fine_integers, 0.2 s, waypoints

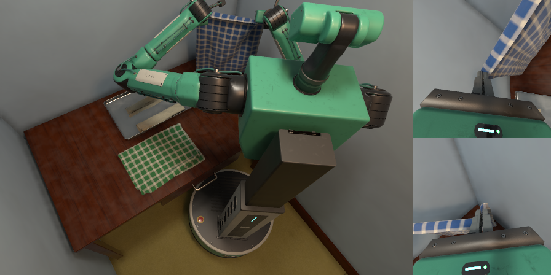R 624 35 1266, 82 1 -57, 0 -100 -1, 4. L 621 319 1262, 82 -2 -58, -56 -25 -79, 2. Base. Camera -443 305 1996, 49 -5 -87, 5 -99 9
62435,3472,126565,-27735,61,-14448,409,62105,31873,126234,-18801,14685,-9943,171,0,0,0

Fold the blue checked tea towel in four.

62535,3184,126511,-27878,54,-14478,0,62122,32284,126199,-18803,14617,-9824,0,2,-11,-3
